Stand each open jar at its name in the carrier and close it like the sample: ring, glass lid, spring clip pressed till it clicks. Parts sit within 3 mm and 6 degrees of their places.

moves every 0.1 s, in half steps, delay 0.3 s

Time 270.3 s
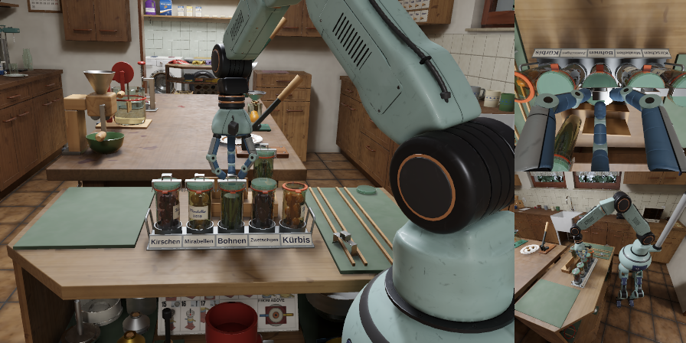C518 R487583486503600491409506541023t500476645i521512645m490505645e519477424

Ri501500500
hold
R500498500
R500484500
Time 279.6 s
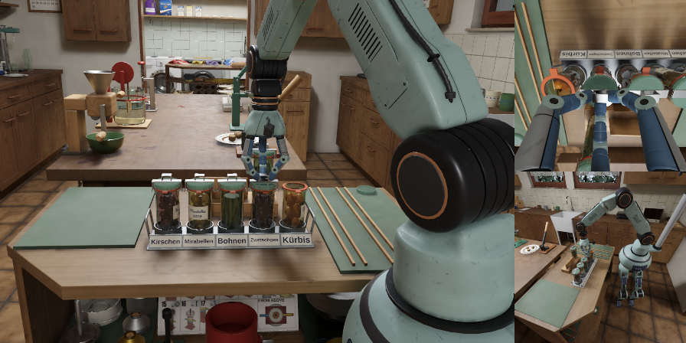C518 R505583486502600492409505542011t500481645i515510645m496502645e527472423

R498534499498502499500
hold
hold
R498524499
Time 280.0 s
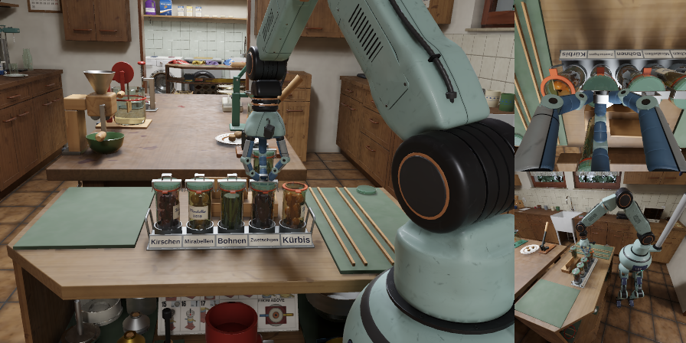C518 R505584486502600492409506542011t500482644i515511644m497502645e526472424

R498514499
R498504499
R498496499t500504499i495495498m504498497
R498496499t500502499i498499499m502499499
Rt500499499i501501499m499501500
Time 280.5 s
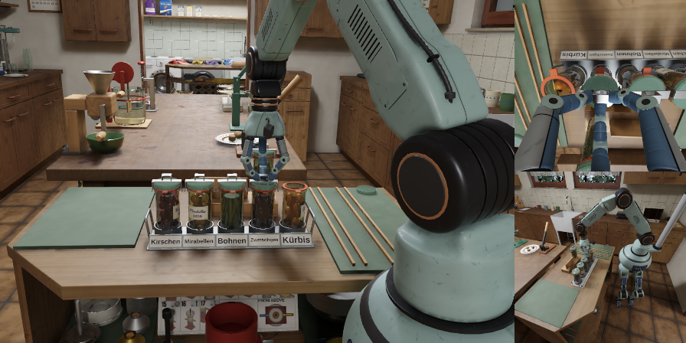C518 R505583486503600491410506542011t500482645i515511644m497502645e526473424

Rt500497499i502502499m498501500
R500498500t500496500i504502500m496502500
Rt500497500
Ri500499500
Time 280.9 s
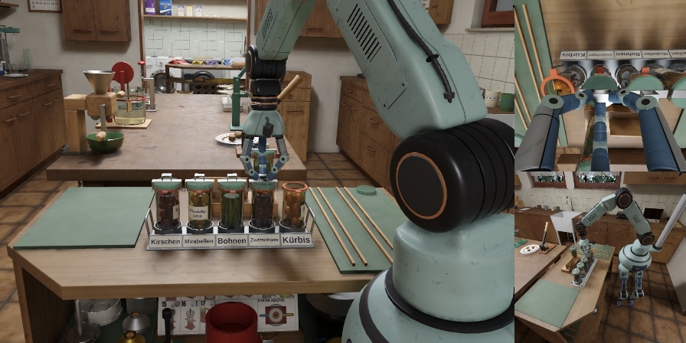C518 R505583486502600491410506543014t500480645i516512645m496503645e527472423

Ri499499501m490506501
Rt500500501i500499501m487508501
Rt500499501i502500501
Rt500499501i502500501m493504501
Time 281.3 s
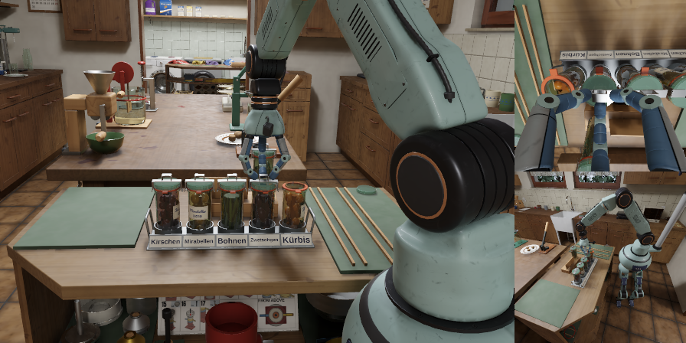C518 R505583486502600491410506543021t500477645i519513645m492504645e527472423

Rt500499501i502500501
hold
R500498500
R500480500506500502500
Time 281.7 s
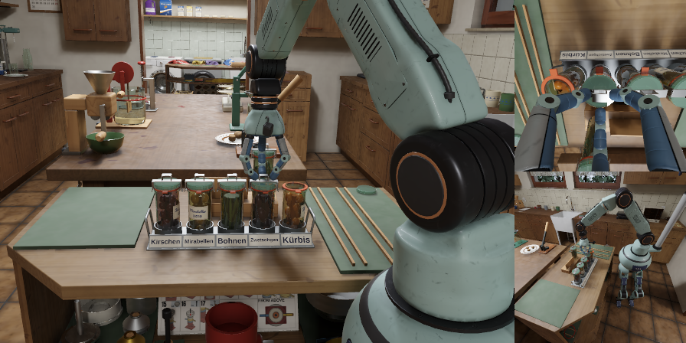C518 R505583486502600491410506543031t500476646i520512646m480512646e527472423

R500462500509500503500
R501454496512500502500
R501456498512500502500
R500474500
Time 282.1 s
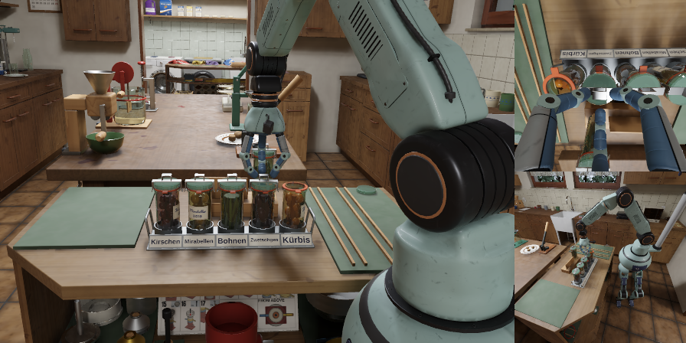C518 R505580487501600494410504543033t500475647i521512646m479512647e527471422

R500490500502500501500
hold
hold
Rt500494500i506503500m494503500
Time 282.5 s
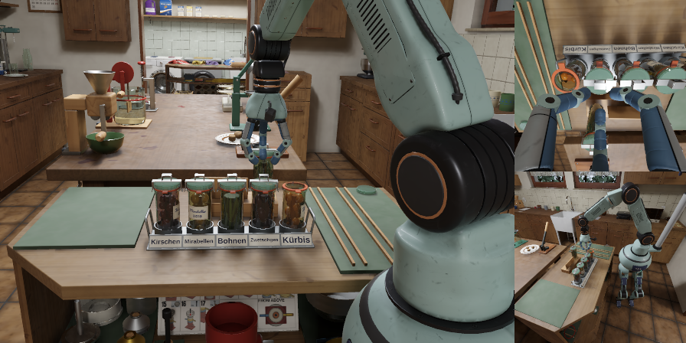C518 R505573486500600500410500543033t500475647i521512646m479512647e529466415

Rt500483500i515509500m485509500
Ri514508500m486508500
hold
hold
hold
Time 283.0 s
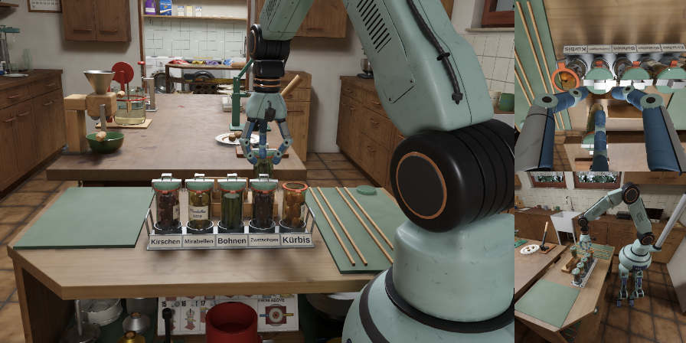C518 R505573486500600500410500543047t500468647i527516646m473516647e529466415

hold
hold
B499501503
B493505513
B485510528
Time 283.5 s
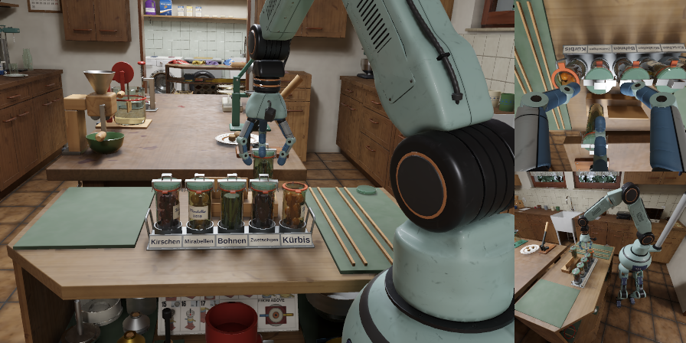C518 R505573486500600500410500543067t500458647i536521646m464521647e529466415

B476516543
B469520555
B464522563
B461524570
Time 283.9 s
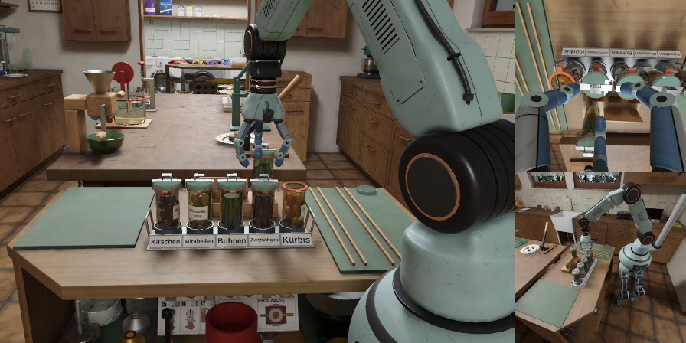C518 R503573483500600500407500538067t500458647i536521646m464521647e531466414

B460525573
B460525572
B461524569
B465521562
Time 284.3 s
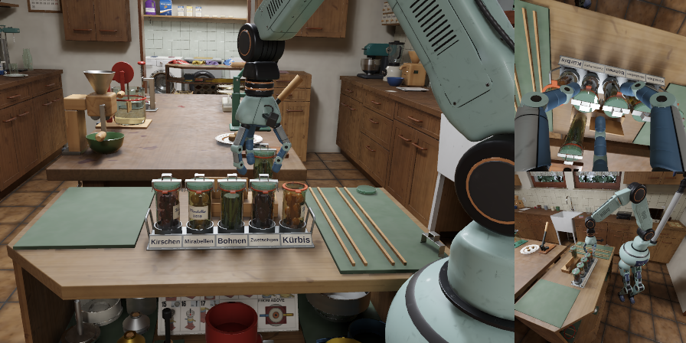C518 R501573469500600500402500519067t500458647i536521646m464521647e541466407

B470518553
B478515541
B486510527
B494504513
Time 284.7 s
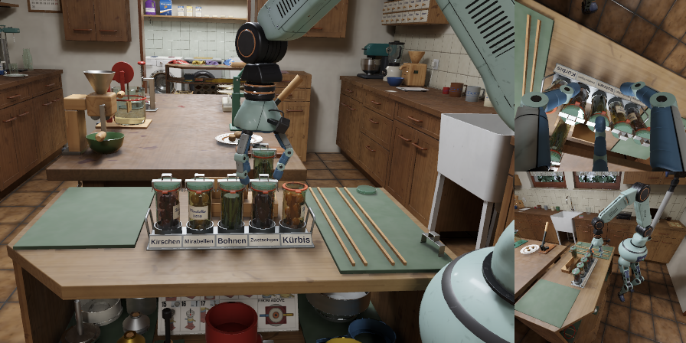C518 R501572455500600500400500499067t500458647i536521646m464521647e553466402

hold
hold
hold
hold
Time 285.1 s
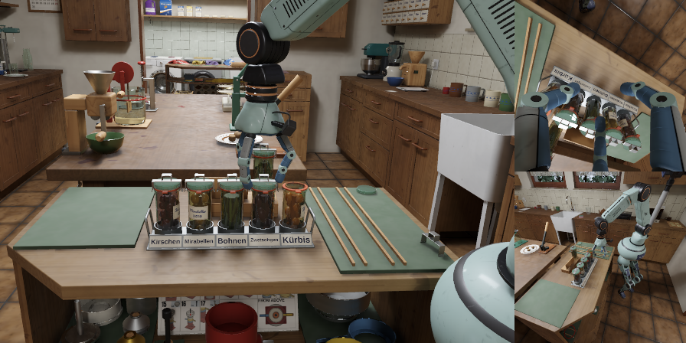C518 R502572450500600500400500492067t500458647i536521646m464521647e558466401

hold
hold
R506492508
R516486520500502500500
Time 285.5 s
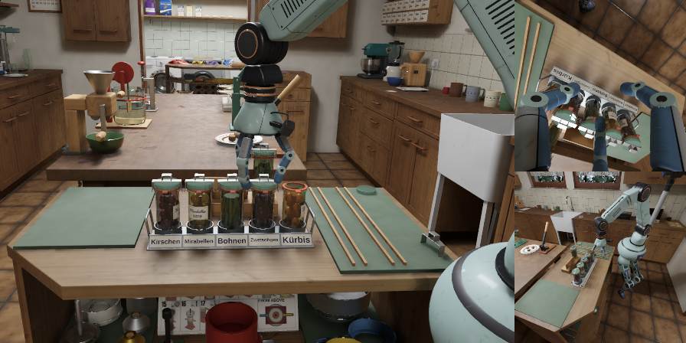C518 R501573450500600500400500492067t500458647i536521646m464521647e558466401

R537492546500506500500
R556504572502510501500
R565512588502512501500
R570518591503512499500
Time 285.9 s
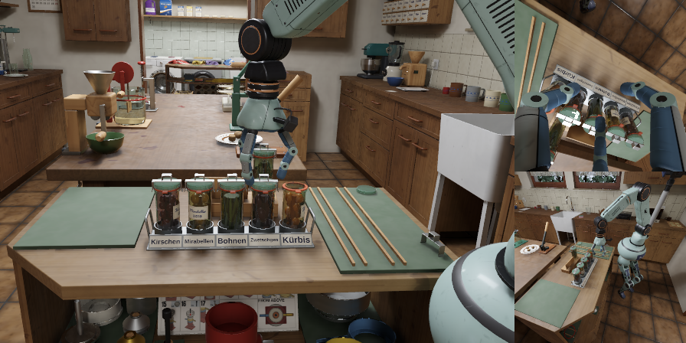C518 R504571453500600500400500493067t500458647i536521646m464521647e559465401

R572522594503512499500
R570522591503512499500
R572524592502512501500
R570524591502512501500
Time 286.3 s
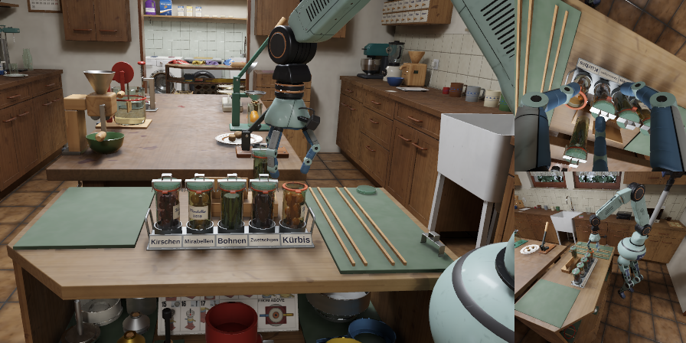C518 R518574472500600501400500502067t500458647i536521646m464521647e563466410

R570526591503512499500
R570526591504512499500
R570524591504514499500
R570524591503512499500
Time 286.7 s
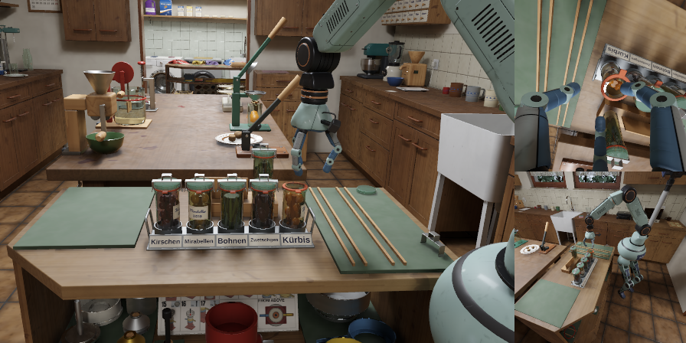C518 R533579492499600501401499511067t500458647i536521646m464521647e567470423

R570526591502512501500
R570526591504512501500
R570524591504512499500
R571524590503512499500
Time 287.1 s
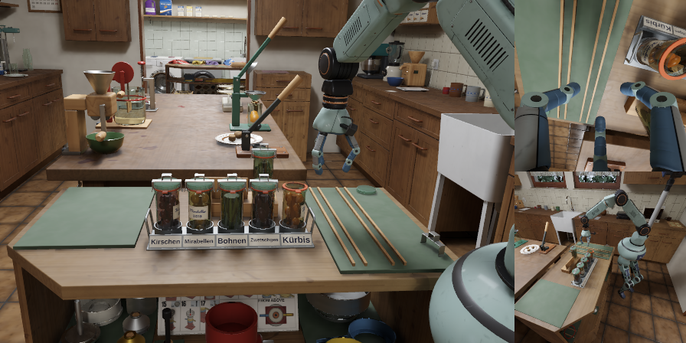C518 R549584512500600502402499520067t500458647i536521646m464521647e572477437

R569526589502512501500
R570528591504512501500
R570528591504512501500
R569530591504512501500
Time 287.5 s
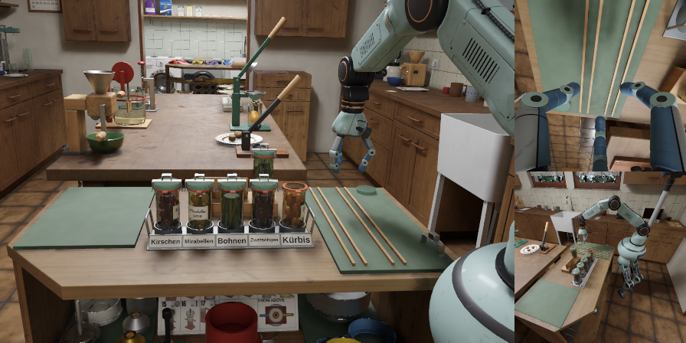C518 R564590531500600503404499529067t500458647i536521646m464521647e580488450

R566534586504512499500
R557536576503510499500
R539534553502508501500
R522530529
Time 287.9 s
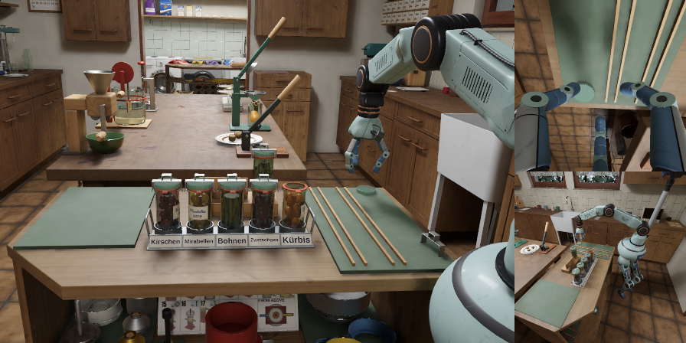C518 R579596551499600505407497537067t500458647i536521646m464521647e589506464

R507514511
R501504504
hold
hold
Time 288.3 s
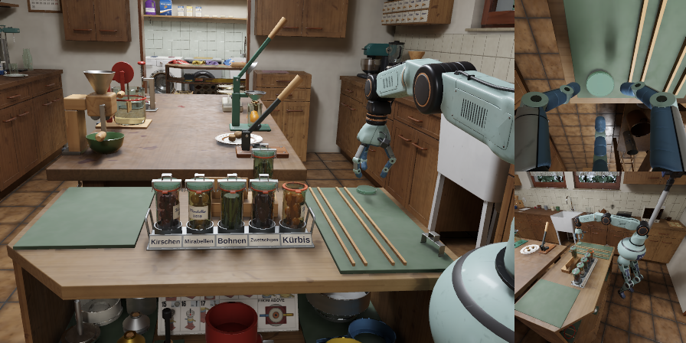C518 R587603561499600505409497541067t500458647i536521646m464521647e595528471

hold
hold
hold
hold
hold
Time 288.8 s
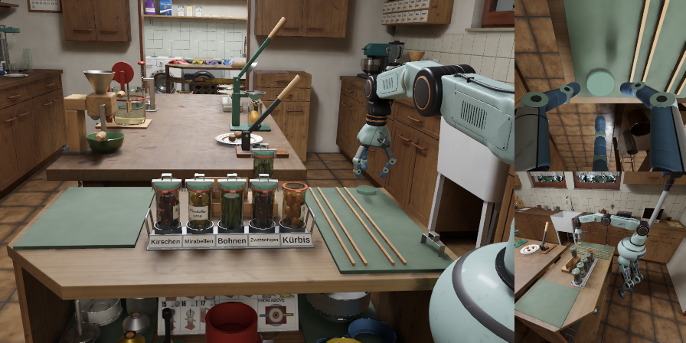C518 R587603561499600506409497541067t500458647i536521646m464521647e596530471

R501500503
hold
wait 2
R500512500
R500526500
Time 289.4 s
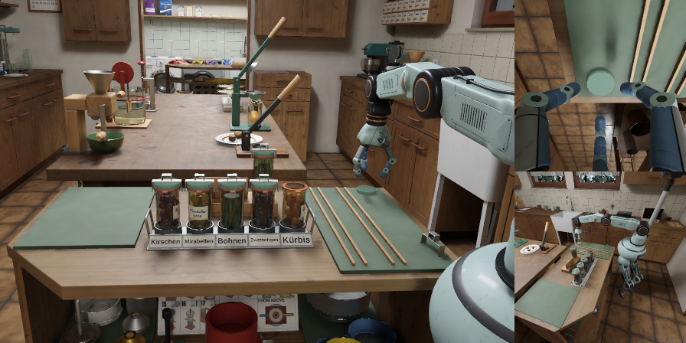C518 R587603561499600506409497541067t500458647i536521646m464521647e596531472

R500546500
R501556498502500501500
R500548500
R500530500
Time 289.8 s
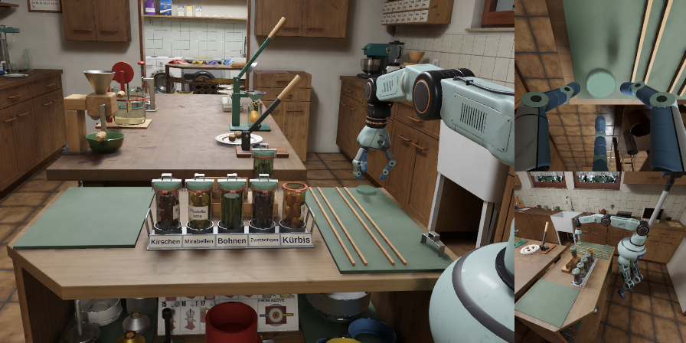C518 R587605561499600506409497541067t500458647i536521646m464521647e596532472

R500516500
R500506500
hold
Rt500505500i496498500m504497500
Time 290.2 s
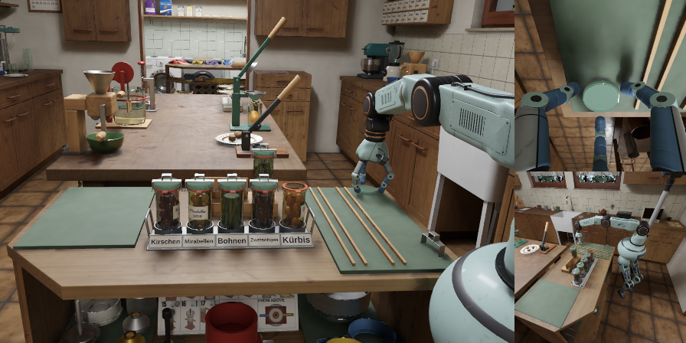C518 R587615561499600507409496541067t500458647i536521646m464521647e596535472

hold
Rt500505500m504497500
Rt500505500i496498500m505498500
Rt500505500i496497500m505498500
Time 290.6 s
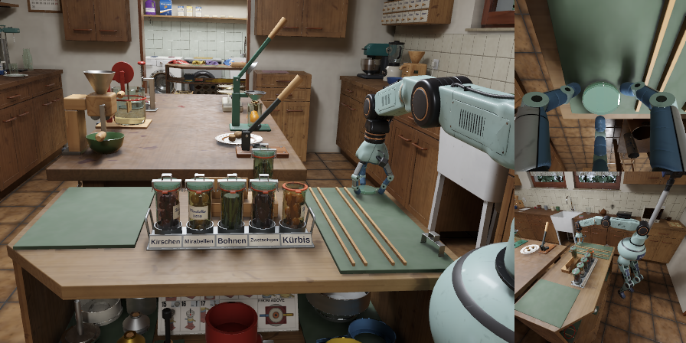C518 R587616561499600507409496541064t500460647i535520646m465520647e596536472

Rt500505500i501500500m501500500
Rt500502499i498499499m503499499
Rt500505498i492496498m509495497
Rt500509497i486492496m514492495
Rt500511497i485491496m515491495
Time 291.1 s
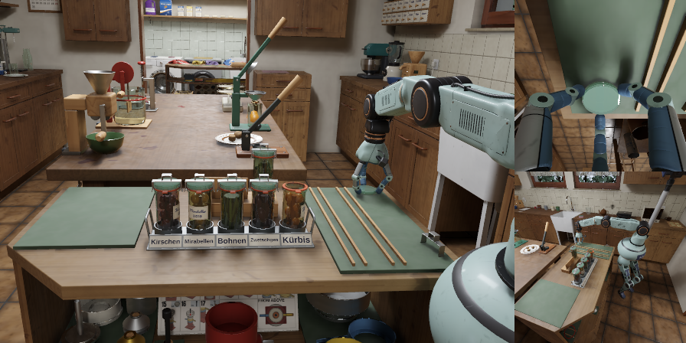C518 R587616561499600507409496541055t500466646i533519646m469518647e596535472

Ri485492496
hold
Rm514493496
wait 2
R494488494
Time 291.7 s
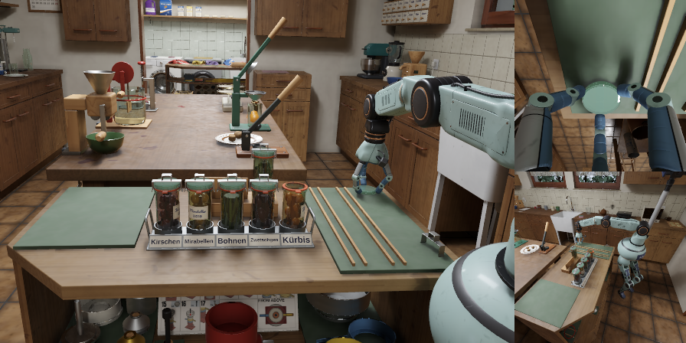C518 R587616561499600507409496541052t500467646i531518646m470517646e596535472

R482474483
R460460461
R440452440t500509498i490493497m509495497
R426448424t500507499i494496499m506496499
R424454424t500497503i504502504m496502504
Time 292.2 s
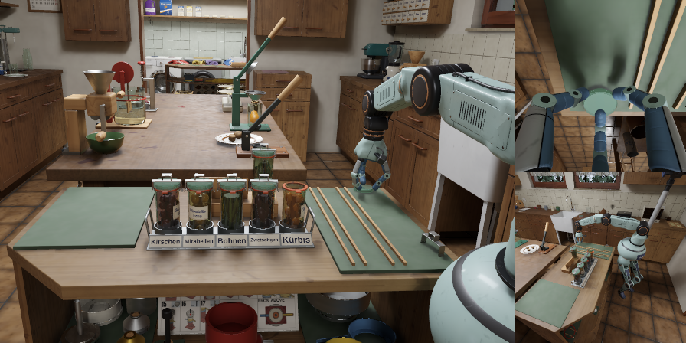C518 R584612559499600507409496541031t500475644i521513644m481511643e594529471

R450472449t500497504i504502505m496502505
Rt500499503i502501504m498501504
R500500500t500503501i498498501m502499501
Rt500505500i495497500m504498500
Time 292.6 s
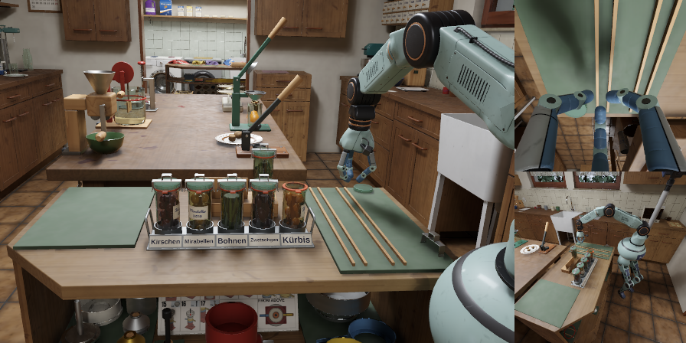C518 R569602544499600508409496541024t500478645i517510645m484509644e585505462

Rt500505500i495497500m504497500
Rt500505500i495497500m504498500
Rt500505500i495497500m504498500
Rt500505500i495497500m504498500
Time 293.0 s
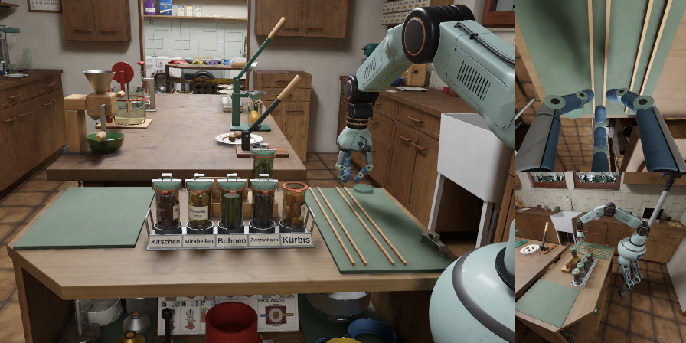C518 R568602543499600507409496541020t500481647i516509647m485509646e583502461

Rt500505500i495497500m504497500
R501496503t500505500i495497500m504497500
R508488509t500505500i494497499m505497500
R521486526502500501500t500489500i510506499m491506500
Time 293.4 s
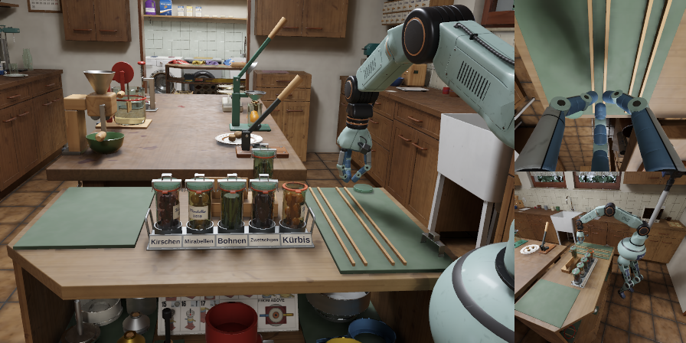C518 R568602543499600507409496541008t500488647i510506647m489506647e583503461

R540494551t500480499i522512499m479512499
R554506571504498499500t500469500i528516500m473516500
R558516579504498499500t500477500i521512500m479512500
R551516568504500499500
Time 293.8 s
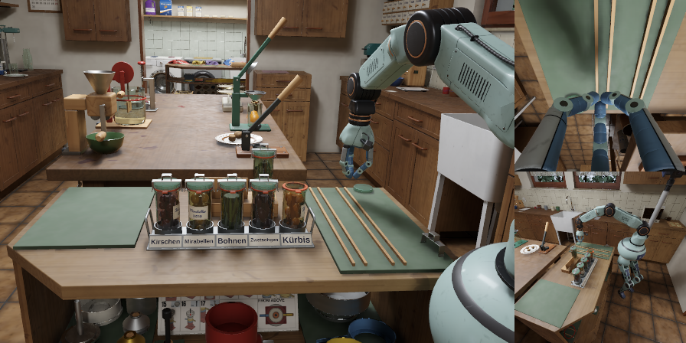C518 R571599547499600508409496541011t500485647i511506647m488507647e585504462

R536514548
R520508528
R509504511502500501500
hold
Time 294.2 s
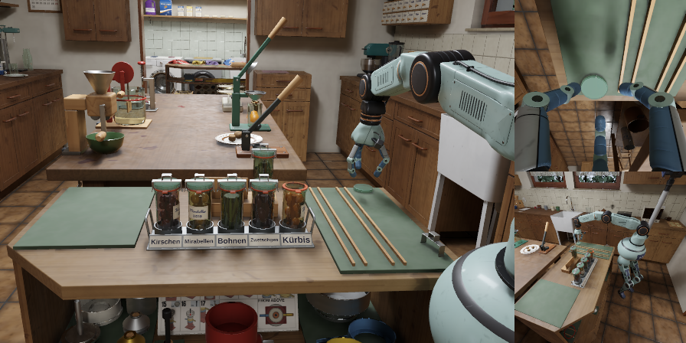C518 R583602562499600510409495541066t500458647i535520647m464521647e592523470

hold
hold
hold
hold
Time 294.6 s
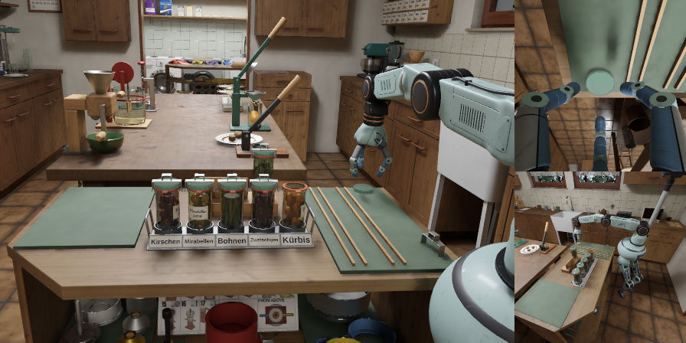C518 R585603564499599510409495541068t500458647i536521647m463521647e595532472

hold
R499504510506500500500t500511500i491495500m509495500
R499508523512500502500t500512500i490494500m510494500
R497514539520500503500t500513500i490494500m511494500
R495518551525500502500t500513500i489494500m511494500
R495516545523498501500t500512500i489494500m511494500
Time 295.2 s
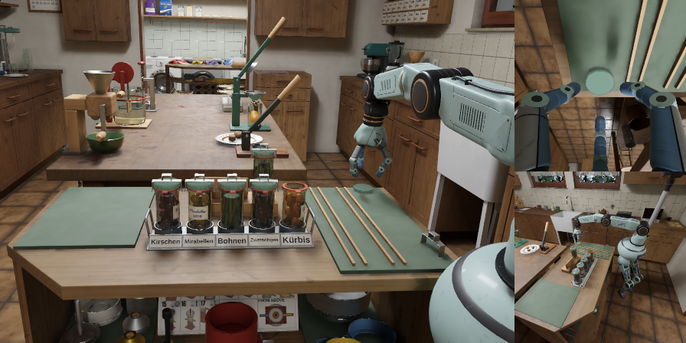C518 R584603565499599512409494540063t500461647i535520647m465520647e595531472

R498512531516498501500t500506500i491495500m506496500
R499504516510500501500t500504500i495497500m505497500
Rt500504498i496498498m504497498
Rt500510496i490494495m511493495
